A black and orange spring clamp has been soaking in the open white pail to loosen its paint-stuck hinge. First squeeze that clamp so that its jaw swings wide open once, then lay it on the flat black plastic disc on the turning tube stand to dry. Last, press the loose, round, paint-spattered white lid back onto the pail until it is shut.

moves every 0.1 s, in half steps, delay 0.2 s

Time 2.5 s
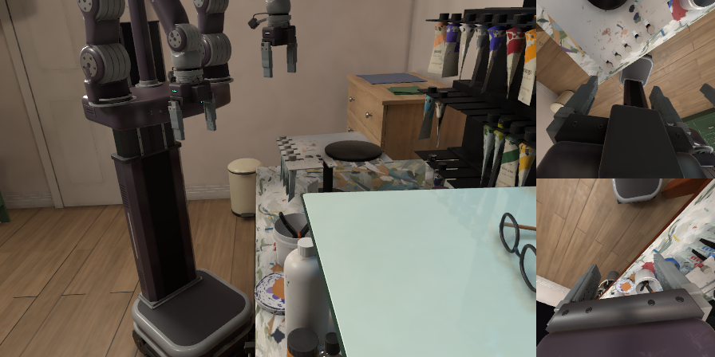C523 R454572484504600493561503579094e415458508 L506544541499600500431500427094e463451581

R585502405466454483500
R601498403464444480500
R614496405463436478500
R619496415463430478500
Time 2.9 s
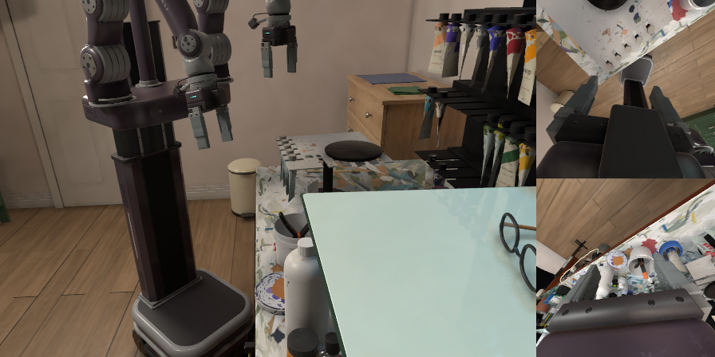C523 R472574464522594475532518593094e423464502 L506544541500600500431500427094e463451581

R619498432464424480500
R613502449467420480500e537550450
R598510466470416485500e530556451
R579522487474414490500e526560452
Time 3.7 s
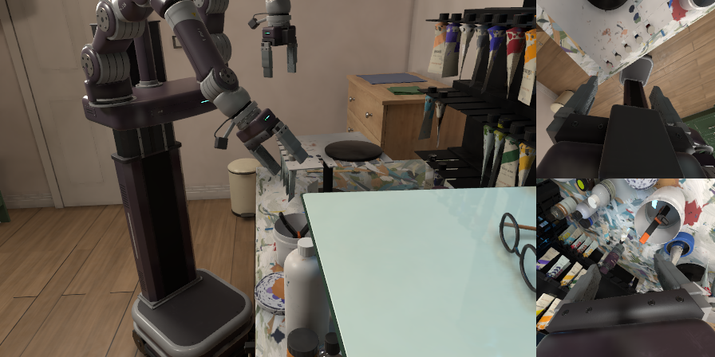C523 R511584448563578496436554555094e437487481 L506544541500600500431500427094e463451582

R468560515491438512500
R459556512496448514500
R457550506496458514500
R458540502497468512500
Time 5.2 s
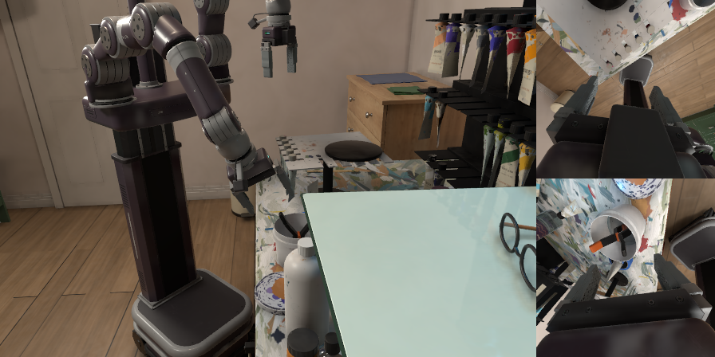C523 R498604452541587527410543497094e439505471 L506544541499600501431500427094e463451582

hold
hold
R506508501500500500460
R513520497500500500460
R519530498499500498460
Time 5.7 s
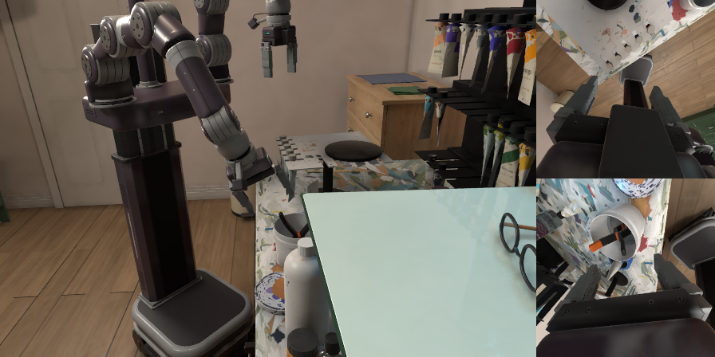C523 R498604452541587527410543497094e439505471 L506544541499600501431500427094e463451582

R522534498
R520532502
R515530506497502500460
R511524507497502500466
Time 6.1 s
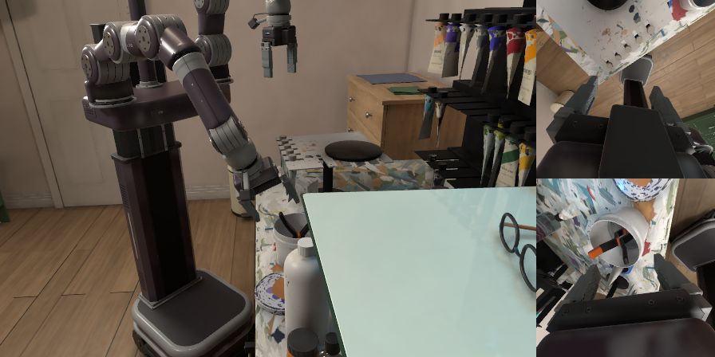C523 R503611451541587527410543497077e442514471 L506545541499600501431500427094e463451582

R508518507
R504510505500500500500
hold
hold
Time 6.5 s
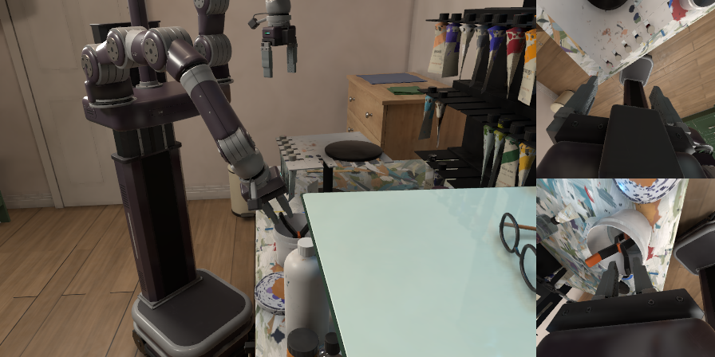C523 R505617453541588526410543497028e444518472 L506544541499600500431500427094e463451582

hold
R498498501500500500472 L497504487497486502460
R498494501 L501510472495470507460
R500482500 L502518458491456507460
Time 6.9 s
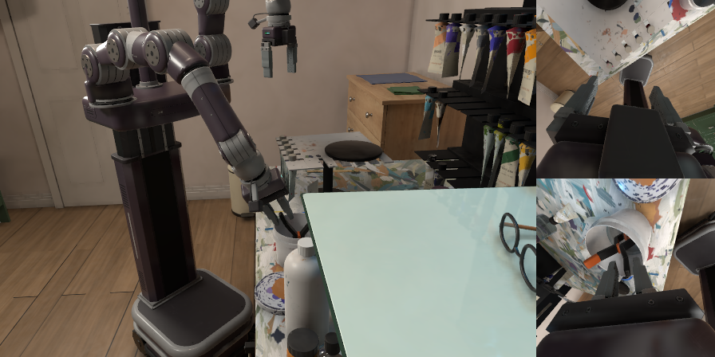C523 R505617453541588526410543497014e444518472 L506545540499600500435499424090e464451581

R500464500 L502522445487446510471
R497440502 L501520440488442514500
R495422504502500499500 L501520443490440520500
R492416509506502498500 L500520444490440523500
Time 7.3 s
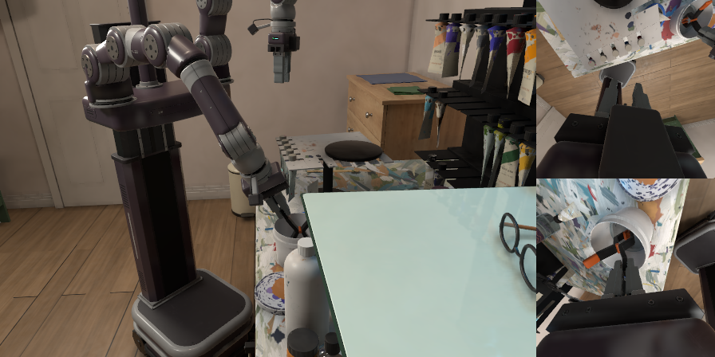C523 R505609452541588526410543497009e443512473 L507550528492599491468489406030e470454574

R486418514512504499500 L501520443490440523500
R474430523520510500500 L503520442491440525500
R463448531529514498500 L503520442493442526500
R462464535533514497500 L501520443493442526500
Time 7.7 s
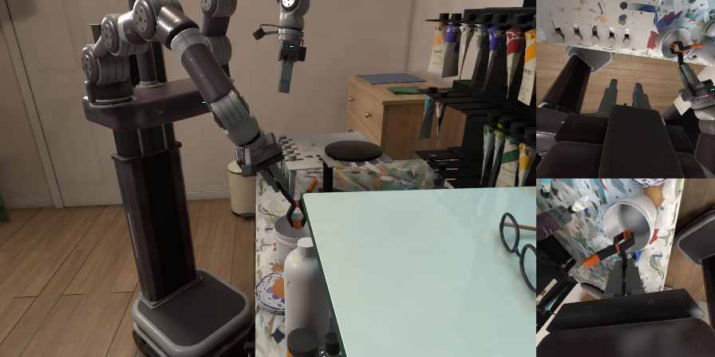C523 R502592455543585531410544505009e438498474 L508554516481596480516483403030e478459567

R462474535534514498500 L501520443494442528500
R460480537534514498500 L503518442495444529500
R460482534533514497500 L504518441496444531500
R467486529530514497500 L503518442498444532500
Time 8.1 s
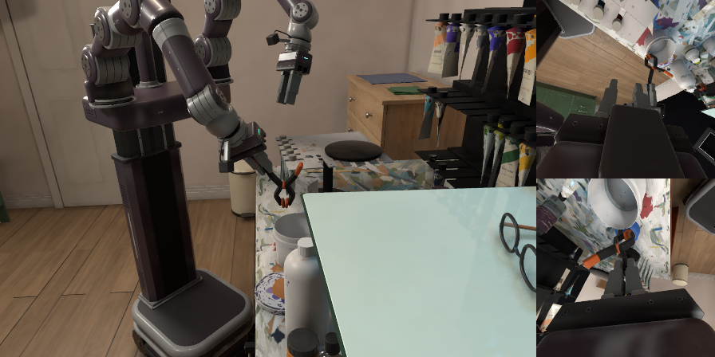C523 R494586462549575545413542526009e433493472 L508559503472590467559489420030e485465560

R473486524523510497500 L503518442499446534500
R484492515513506497500 L504518441500446536500
R495496507 L507518441500446536500
L507520441500446536500
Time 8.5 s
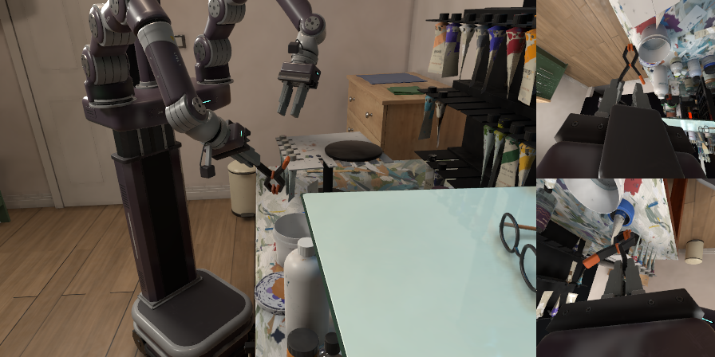C523 R488584467555565553416538539009e429492471 L509564489466583455587509451030e491473554

L506522439500446533500
L502532438501450527500
L499540440500456520500
L494538457499472511500
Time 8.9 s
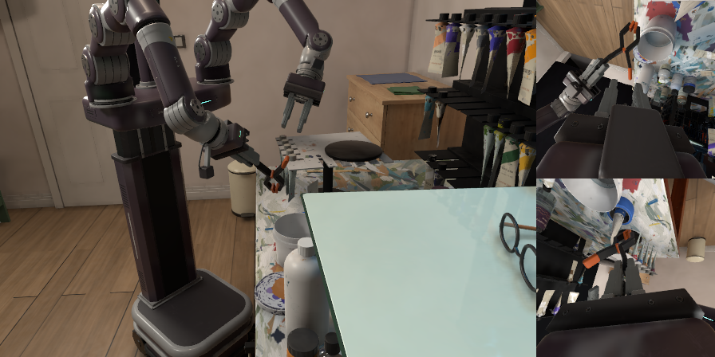C523 R489584467555565553416538539009e429492471 L510570475466575444594533488030e494481547

L494530477498488504500
L495516491
hold
hold
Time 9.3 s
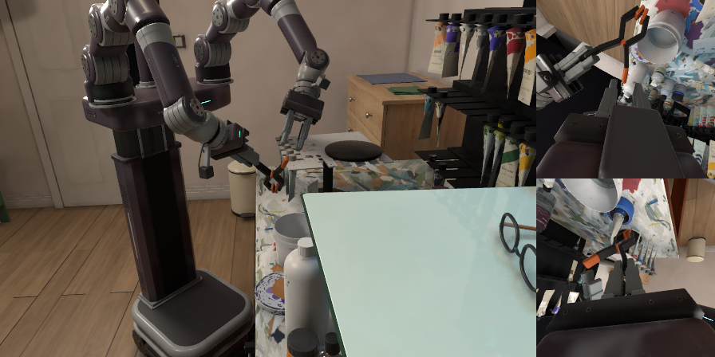C523 R489584467555565553416538539009e429492471 L509577468469574440592538500030e494487543

hold
hold
L500496503
hold
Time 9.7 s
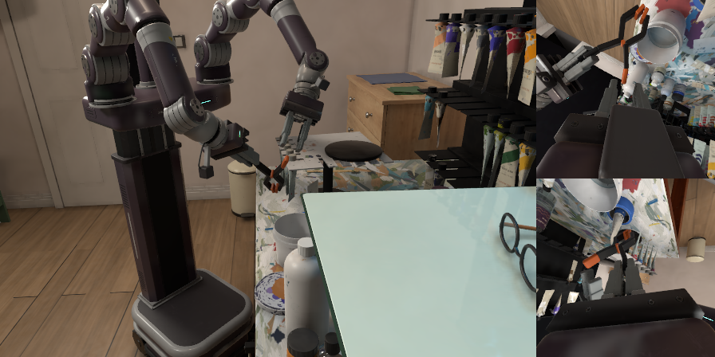C523 R488584467555565553416538539009e429492470 L509577468470573439593538500030e494487543

hold
hold
L492504496500498500500
L486512488
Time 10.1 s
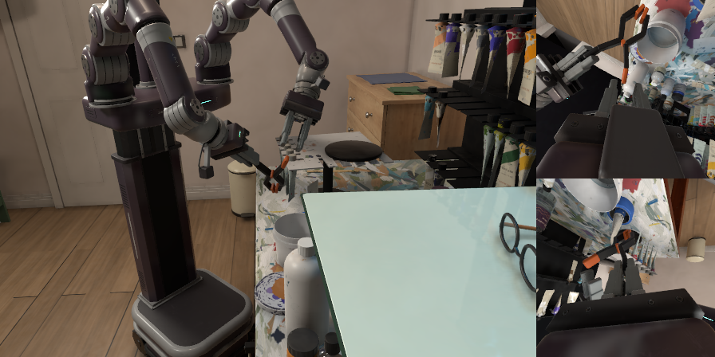C523 R489584467555565553416538539009e429492470 L510577469470573439593538500030e494486543

L484520482
L484524477499500498500
L487522480
L490516487
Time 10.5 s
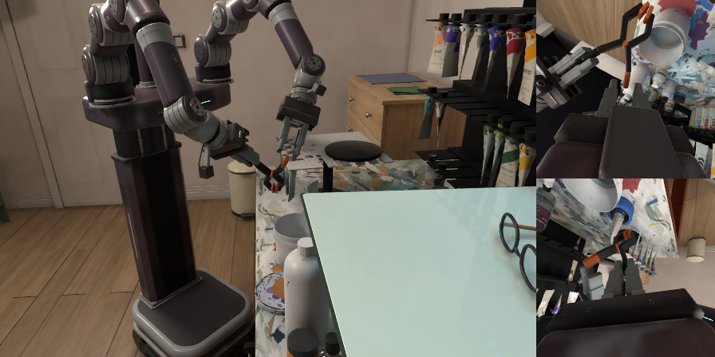C523 R489584467555565553416538539009e429492471 L507581464470574439593538500030e493490539

L495508497
hold
hold
L500498503500500500470
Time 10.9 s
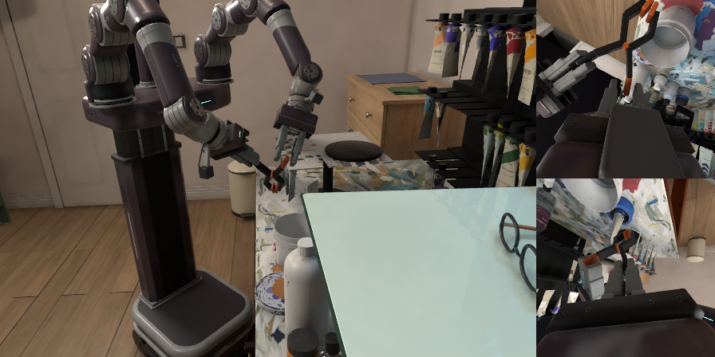C523 R488584467555565553416538539009e429492471 L505584462471573439593537500030e493492538

hold
hold
hold
R500498503501500502500
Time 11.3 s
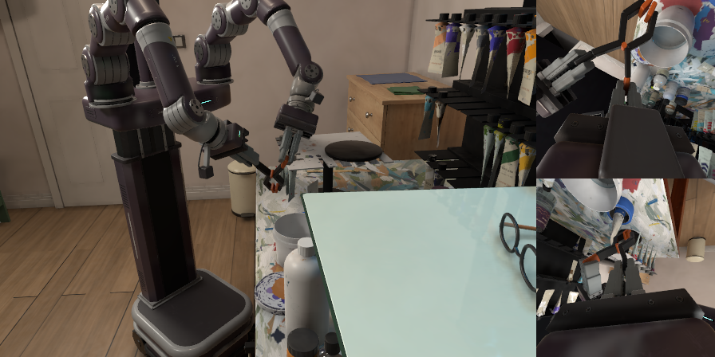C523 R488584467555565553416538539009e429492470 L506584462471574439593537501009e493492538

R504498502502496506500 L492498503499502496500
R508498501503494510500 L488498504499506488500
R510498500502494516500 L482498504496510482500
R516496498502492519500 L477498506495514481500
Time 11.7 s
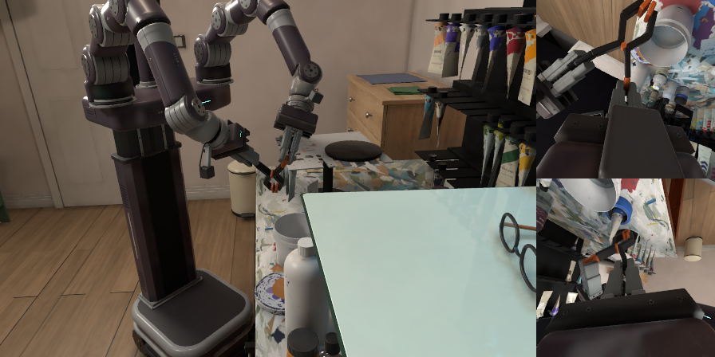C523 R488584467550566555414535537010e430493470 L506583462474574439594534500009e492491538

R519494495503492520500 L472500507497516480500
R522492493503492520500 L469502506497518480500
R523492494503494520500 L469502506498518481500
R523490494502494519500 L466502509498518481500
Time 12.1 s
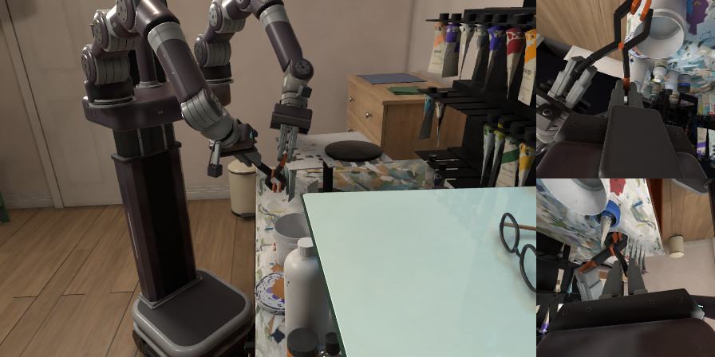C523 R489584467534571562406520529014e434497470 L505582462482575437598517492011e489488538

R524488491501494517500 L466502509499518483500
R524488491501496517500 L466502509500518484500
R525490493501498514500 L465504510499516486500
R525490493500500510500 L463506511500516487500
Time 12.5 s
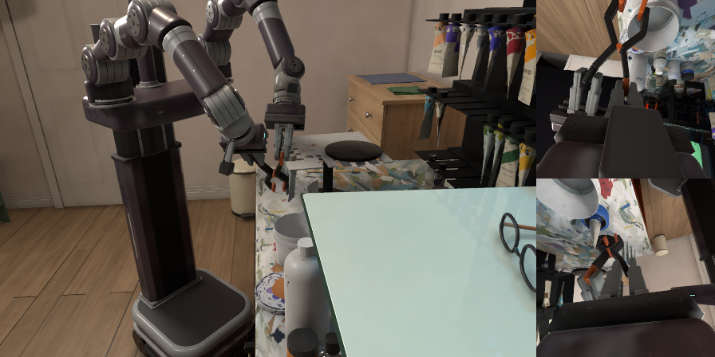C523 R490584466518573566402504521016e439505470 L503581462489576436599502484012e485485539

R525488493501500507500 L465506510501516492500
R525488493501502507500 L465506510501514494500
hold
hold
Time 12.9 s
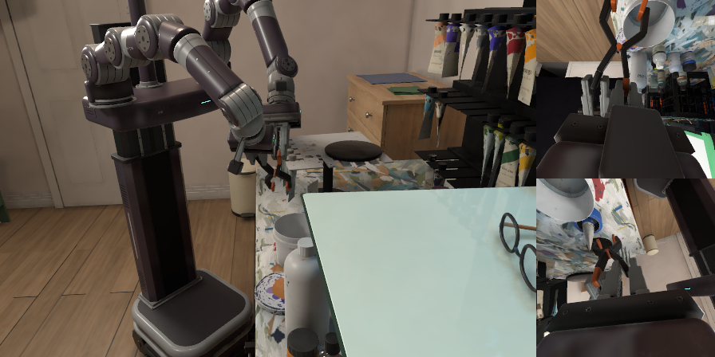C523 R492583465508573568402495517017e442512470 L502580462493576435598492480011e483484539

R519490495498506497500
hold
hold
R522486493498508494500 L467510513503512498500
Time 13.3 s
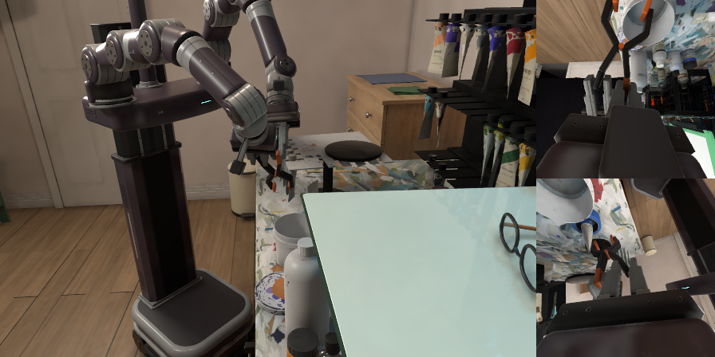C523 R492583465507573568401495516019e442513470 L502580462493576435597491479010e483484539

R527484492497510492500 L463510514502514493500e489496493
L463510514e492498493
R497498502500500500500 L498498504500500500500
R498498504 L500500503500500500500
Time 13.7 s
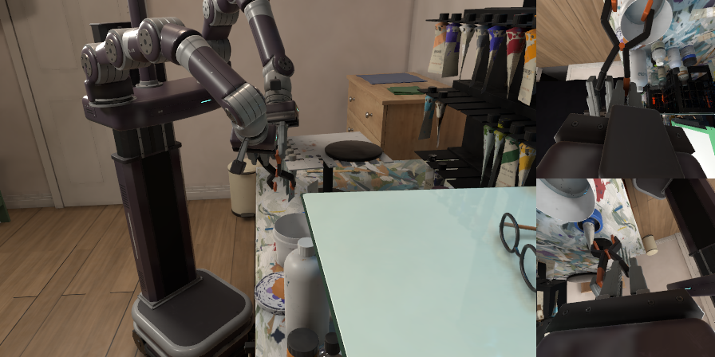C523 R492583465509573567402497517018e442511470 L501580462495576435597487478010e482483539

R512490499
hold
hold
R512488499498510491500 L477510510503502510500
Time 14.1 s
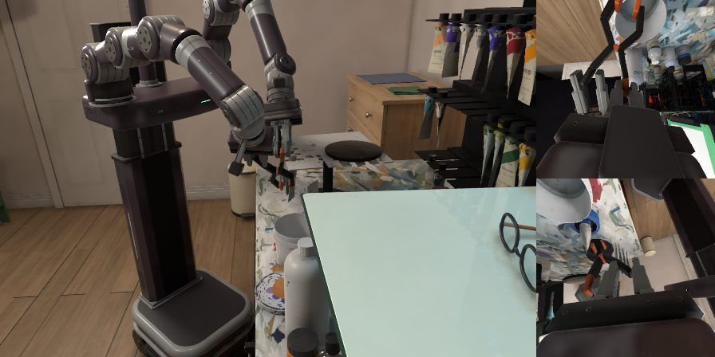C523 R491584466507573568401496515025e442511470 L504579461498575434597486481013e482483539

R512490499496514482500 L480512510504498522500
R510490500497518477500 L483514511507496528500
R510490500497520474500 L485516510506494531500
R507490499495520474500 L486516508508492532500
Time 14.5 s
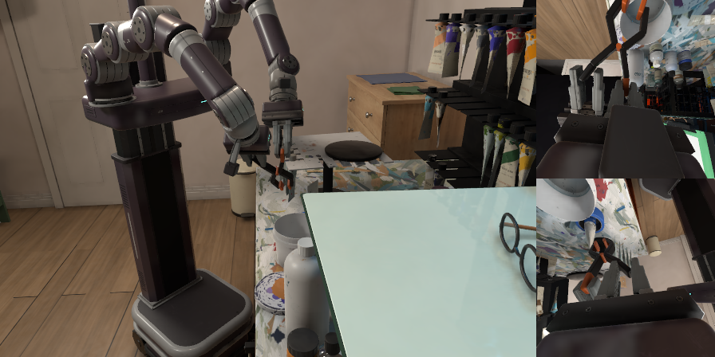C523 R490585467520573566403507521022e438503470 L504579461491576436599499485011e485484539

R504490499495520474500 L489516509508492532500
R504490499496520475500 L490516510506492531500
R504490499497518477500 L489516509507494528500
R503492500498514481500 L489512506504496522500
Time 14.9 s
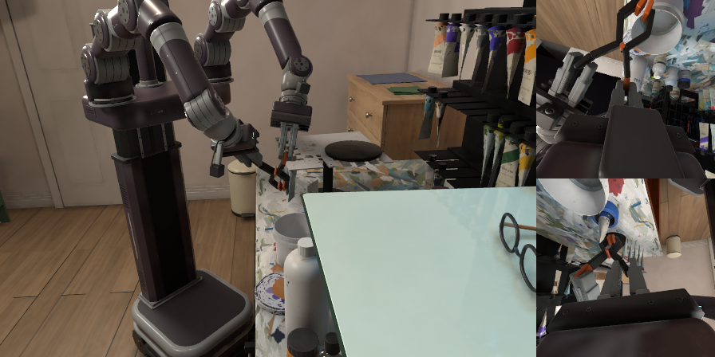C523 R489585467542569559409527533015e432495470 L506581462479575438597523496010e490488538

R501496502499510488500 L491508505501496514500
R500498503499506493500 L494504502502498509500
R498498504499504496500 L496502501501500504500
L497500502500500503500
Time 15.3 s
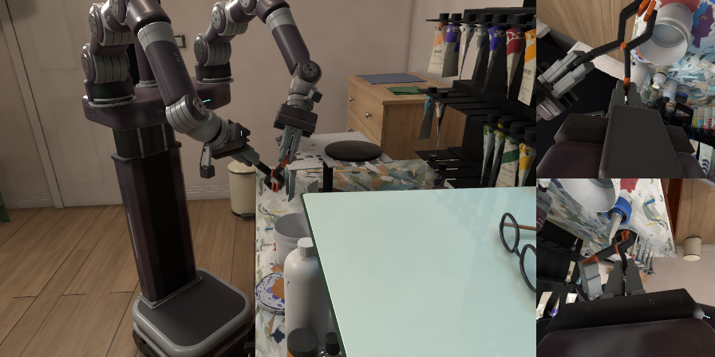C523 R488584467553565554416537539010e429492470 L506583462472574439593536500009e493491537

hold
hold
hold
R500498503502500499521
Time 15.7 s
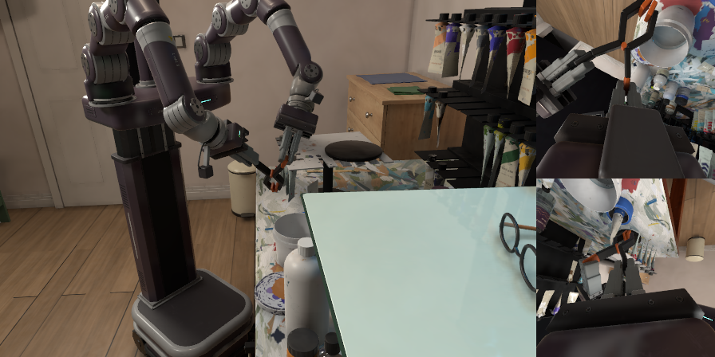C523 R488584467554565553416538539009e429492470 L506583462471574439593537500009e493492537

hold
R500498503500500500500
hold
hold
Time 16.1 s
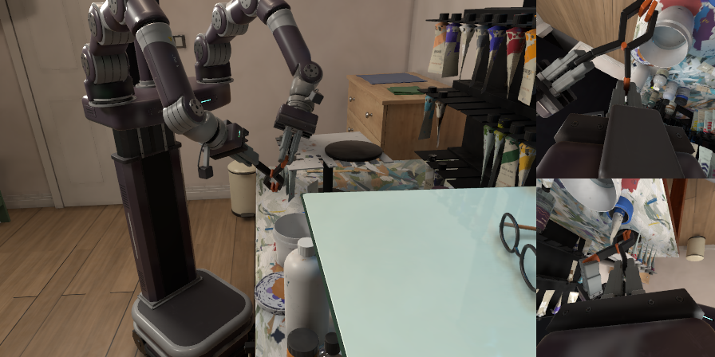C523 R488584467554565553416538540009e429492470 L506584462471574439593537500009e493492537

hold
hold
hold
R493492498
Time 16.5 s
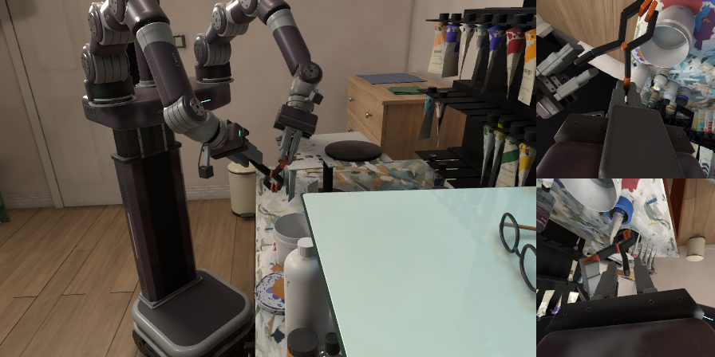C523 R488584467554565553416538540030e429492470 L506584462471574439593537500009e493492537

R484480490
R473474473496500498500 L502494506501504494500
R462474451491502495500 L504488512503514485500
R466500438483506488500 L506482518506526475500
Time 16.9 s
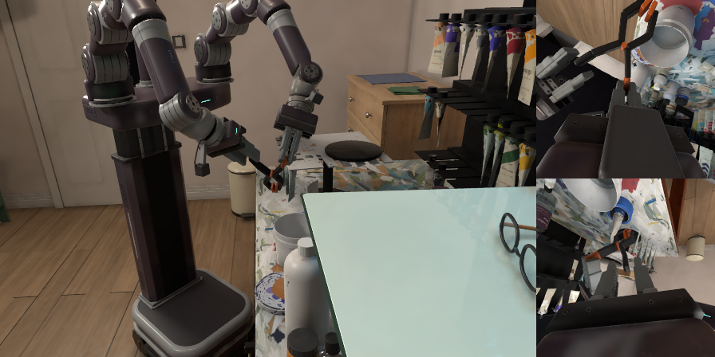C523 R485581464555565552416539539030e426490470 L506583463471574439594535499009e493491538

R484546431471510482500 L509478521508534468500
R500580432461514477500 L514476524509538463500
R504590434459516477500 L517476525510540461500
R502590435459516477500 L517474528510540461500
